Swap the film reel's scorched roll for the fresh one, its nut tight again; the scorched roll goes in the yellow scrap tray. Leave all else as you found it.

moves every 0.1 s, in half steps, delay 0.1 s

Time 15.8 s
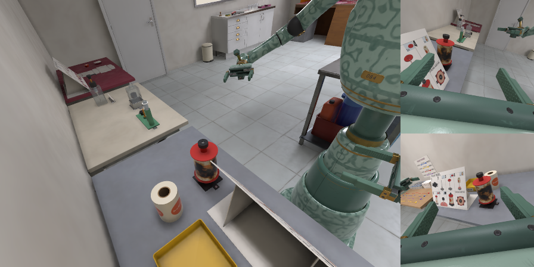C538 R535596468465507407408514535110e615552511 L586598335428506569569500572110e690576325

hold
R499500498
R498498490499498498500
R494496479500494496500
R491494467500492494500
R486490454499490492500
R483488442502486488500
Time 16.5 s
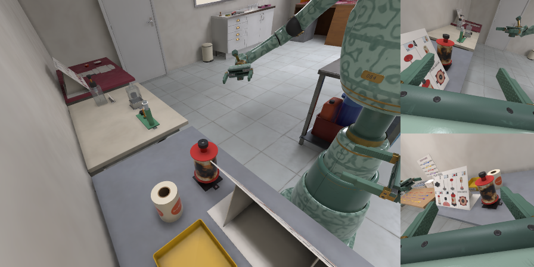C538 R534595463469507405407517532110e612553510 L586598335428506569569500572110e690576325

R481484432503482486500
R479478422505480485500
R477474417507480484500
R477468412510480483500
R479464411515480483500
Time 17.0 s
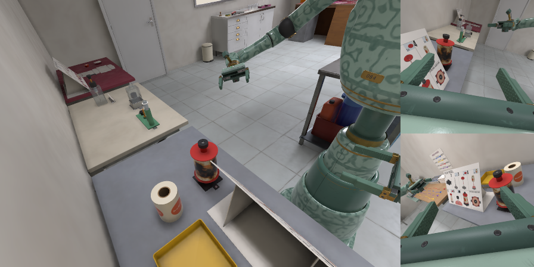C538 R529591445485512402406527518110e601552505 L586598335428506569569500572110e690576325

R477460412518482486500
R476456415523484486500
R477450417528488489500e436460476
R475446424529492492500e435450479
R475444433530496494500e439446477
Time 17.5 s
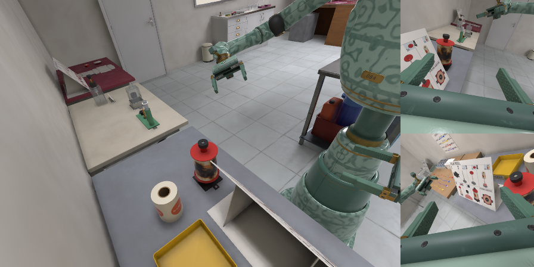C538 R521579418506532406409540508110e584546498 L586598335428506569569500572110e690575325

R473442440532500498500e443442478
R471438449533506502500e449436480
R468434459532512504500e454432482
R467432466529516508500e459428484
R466430475526520511500e468426490
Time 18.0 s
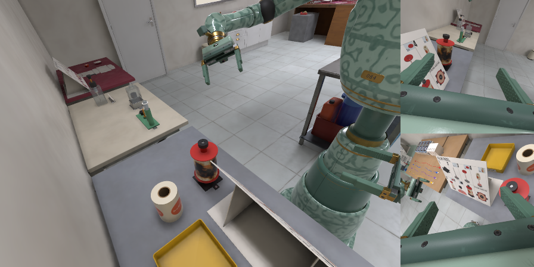C538 R513562403504559420410537522110e568529491 L586598335428506569569500572110e690575325

R465428482522524512500e472424490
R466428490519526514500e480426493
R466426497515526515500e484428493
R468426500512526514500e493430499
R471430503509526516500e495434498
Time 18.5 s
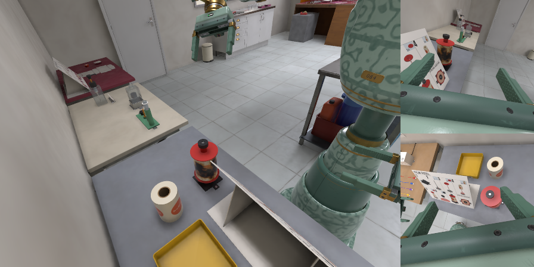C538 R503542398479573435414518548110e562508489 L586598335428506569569500572110e690576325

R473432507504524516500e501442502
R478436509502522514500e503448501
R480440510502520514500e505452502
R485450511501518513500e509456505
R489456509499514509500e508464503
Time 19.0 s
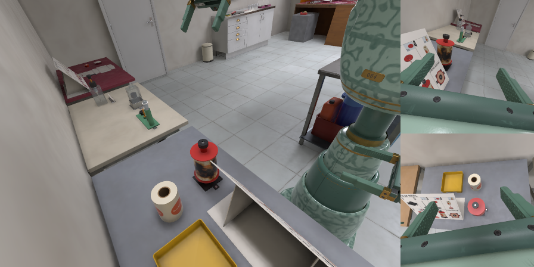C538 R496524400455571446426504567110e562492489 L586598335428506569569500572110e690575325

R490462508499512507500e505476502
R494474507499508507500e506482504
R498482505498504505500e503486501
R499492503
hold
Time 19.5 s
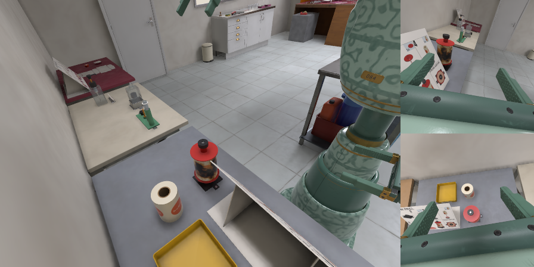C538 R493515403445567450433500574110e564485490 L586598335428506569569500572110e690576325

hold
hold
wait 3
B500497503
B500492509
B501487516
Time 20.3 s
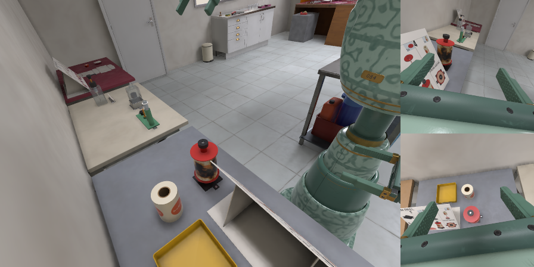C538 R493515402445567450433500574110e563485490 L586598335428506569569500572110e690575325

B501482522
B501476527
B502471533
B502467539
B503463543
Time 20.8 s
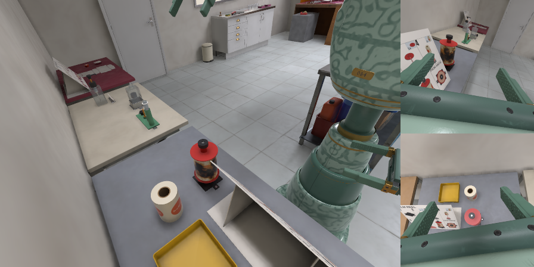C538 R489515397450567445426500567110e550485492 L588598339422506562562500579110e692575339

B503459547
B503456551
B504453555
B504451557
B504450558
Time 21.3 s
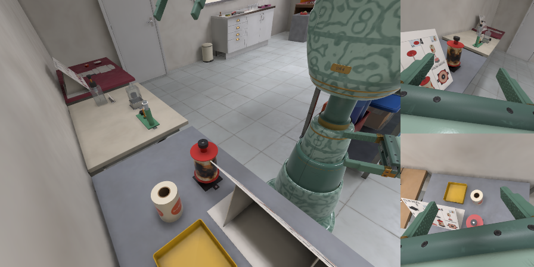C538 R482515386461567436414500552110e524485490 L590598348411506546546500589110e692575367

B505448560
B505447561
B504448560
B504449559
B504451557
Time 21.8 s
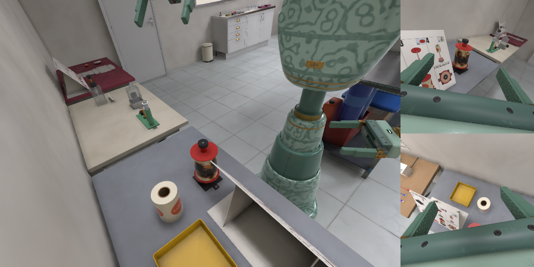C538 R476515373476567430406500533110e493485482 L590598358404506526526500596110e685575402

B504453555
B504455553
B503458548
B503461544
B503466540
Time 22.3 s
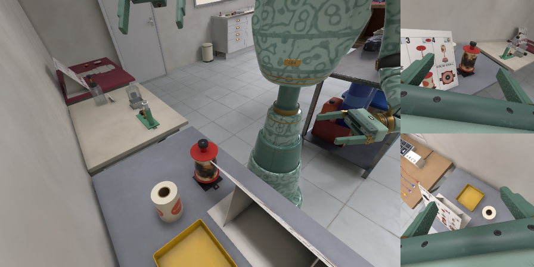C538 R473515358491567426401500512110e467485469 L588598367400506505505500600110e672575430

B502470536
B501475529
B501480523
B501485517
B500490511
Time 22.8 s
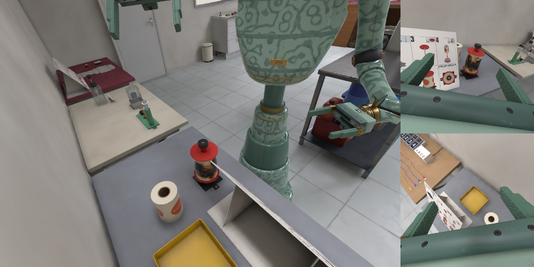C538 R473515348502567426400500498110e453485459 L586598374401506491491500600110e661575446

hold
hold
hold
hold
hold
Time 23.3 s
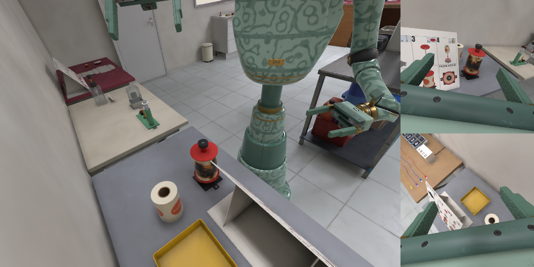C538 R474515347503567426400500496110e451485457 L586598375401506489489500599110e659575448

hold
R501502502 L500502500
R503508501e499518498 L502510499e515506494
R500518500e498532496 L501518502e525512492
R499526498e498538496 L501524502e523520493
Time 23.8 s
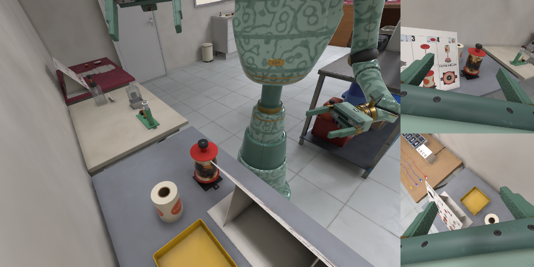C538 R474516347503567426400500496110e451487457 L586599375401506489489500599110e660576447

R500530500e497542497 L500530500e519526492
R500538500e497550497 L500538500e516532491
R500544500e497552497 L500544500e513534490
R500552500e495554498 L500550500e510536492
R500548500e496552500 L500548500e508536493
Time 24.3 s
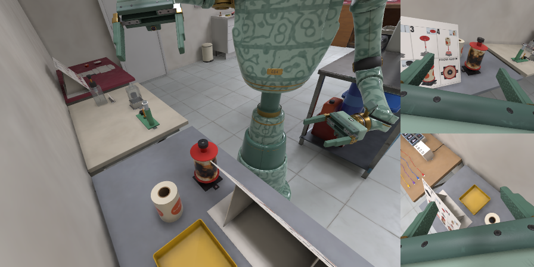C538 R474525347503567426400500496110e450500456 L585607375401506489489500599110e665584445

R500540500e497548497 L500540500e508536494
R501536502e497546497 L501538502e509536496
R501538502e497546497 L501538502e509536496
R498540501e497546497 L500540500e507536495
R498542501e497546497 L500542500e505536496
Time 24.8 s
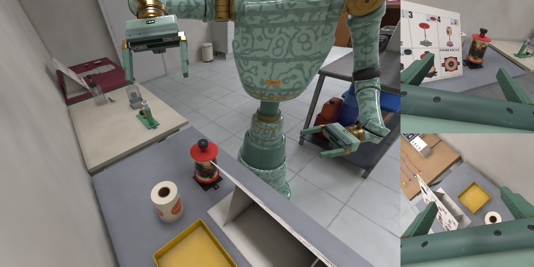C538 R474538347504567426400500496110e449514456 L585621375401506489489500599110e668594443

R500540500e497544497 L500538500e507536497
R502540499e496546495 L501540502e507538497
R502538499e496546495 L503540501e507538497
R500542500e496548495 L502540499e507538495
R500542500e495548498 L500542500e505538496
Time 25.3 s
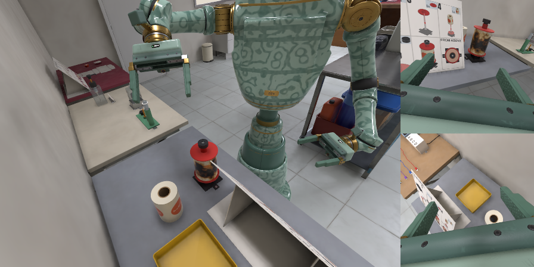C538 R474550346504567426400500496110e448527455 L586633375401506489489500599110e670604442

R500542500e496548495 L498542501e505538496
R500540500e494548496 L500542500e505538496
R501540502e494546496 L500540500e505536496
R499538503e494544496 L501536502e506534498
R498536501e496542495 L501536502e506534498
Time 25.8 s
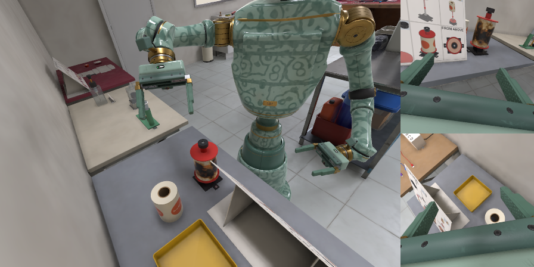C538 R474562346504567426400500496110e447540454 L585645375401506489489500599110e671615441

R500540500e495544493 L500540500e505536496
R502542499e495548493 L500542500e504536494
R500538500e495546493 L500538500e505536496
R501540502e493546494 L500540500e505536496
R501542502e493548494 L501540502502500499500e505536496
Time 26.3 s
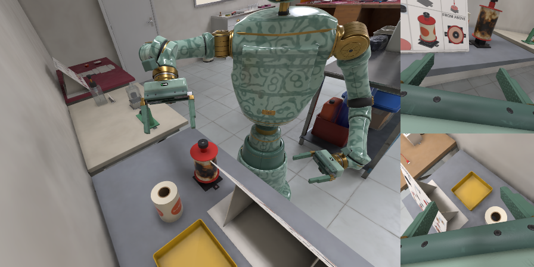C538 R474572346504567426400500496110e445553453 L586655375401506489489500599110e672625440

R500538500e495546493 L500538500e505536496
R500538500e495546493 L500538500e505536496
R500540500e493548494 L500540500e504536494
R501538502e493548494 L500540500e504534494
R501536502e493546494 L500536500e504534494
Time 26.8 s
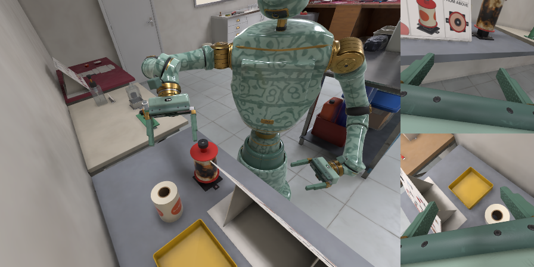C538 R474584346504567426400500496110e443566452 L585666375401507489489499599110e674635439

R500536500e493546494 L501536502e507534495
R501536502e493548492 L501536502498500501500e508534494
R501528502e494546492 L500530500e510532494
R501520502e494538492 L500522500e508524494
R501512502e498526494 L501514502e507512495
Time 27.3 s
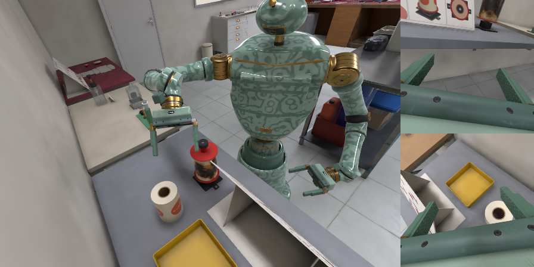C538 R474594346504567426400501496110e441579450 L586677375401507489489500599110e676644437

R501506502e498514496 L501508502e502504495
Re501506497
L500500500
hold
hold
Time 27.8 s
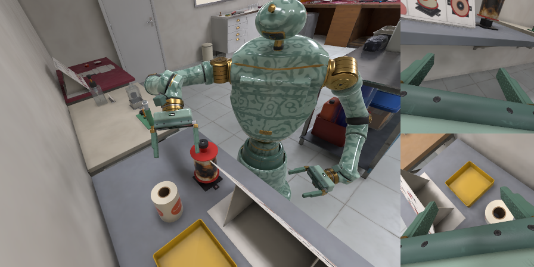C538 R474596347504567426400501495110e441583449 L586679375401506489489500599110e677645436

hold
R501500502e499490503
Re499472507
Re498464512
Re500462511
R501500502e502458510
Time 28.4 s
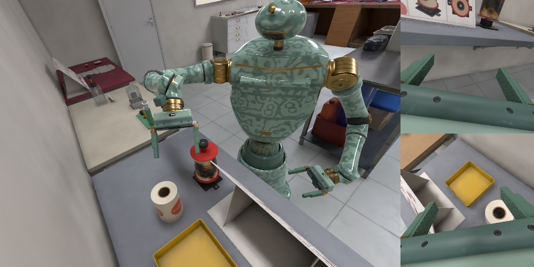C538 R474596347504567426400500495110e441578451 L586679375401506489489500599110e677646436

Re503460507
R503500501e503462507
Re506458508 Le498500501
Re509454507
Re509458507
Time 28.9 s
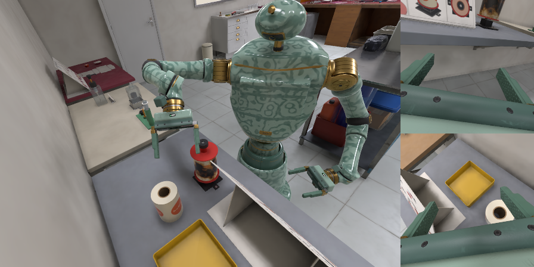C538 R474596347503567426400500496110e442567453 L586679375401507489489500599110e677646436

hold
Re503486503
hold
hold
hold
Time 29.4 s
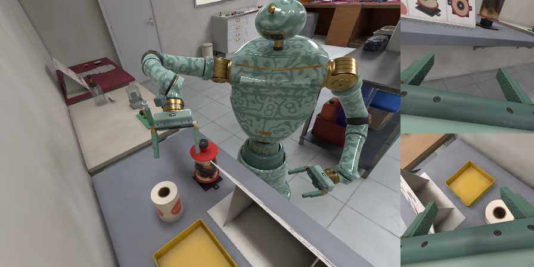C538 R474596347503567425400500496110e443560455 L586679375401507489489500599110e677646436

R506504508507514484460
R511508521515532468460
R515510531522546459460
R516510534526554453489
R517512536527560450500
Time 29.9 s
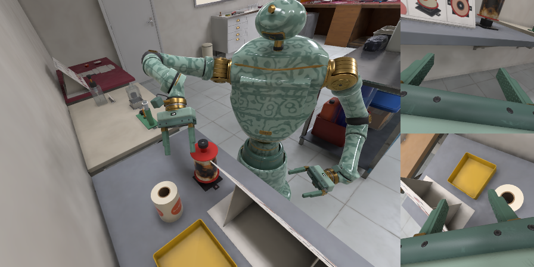C538 R476598351502573432404520518068e443560454 L586679375401507489489500599110e677646436

R517514536528564452500
R517512536527564456500
R518512538527566461500e507486491
R518510538526568463500e507486491
R518510538525570466500e509484490
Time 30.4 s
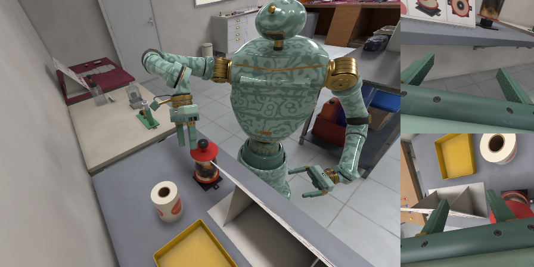C538 R480601361502587451449543574066e445557452 L586679375401507489489500599110e677646436

R516512539526572470500e508488488
R518510538527574472500e507492486
R517510536525576477500
R518510538527576480500
R519510540525576483500
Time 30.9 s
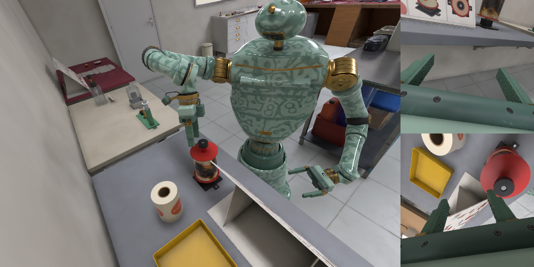C538 R485604370501595469516530594066e447555449 L586679375401507489489500599110e677646436

R516508539524576486500
R515508537524576490500
R516508534524574495500e510490483
R514506529518558497500e509488490
R508504520513538499500e507494491
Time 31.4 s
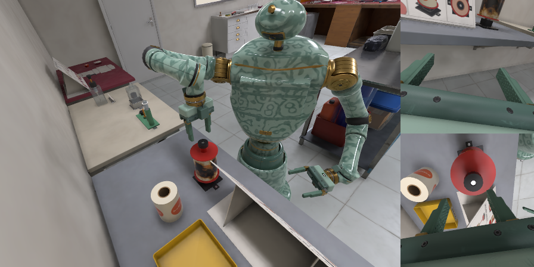C538 R489607381500600492579505561066e449553445 L586679375401507489489500599110e677646436

R505502511506520500500
hold
hold
R498522501
R498544501
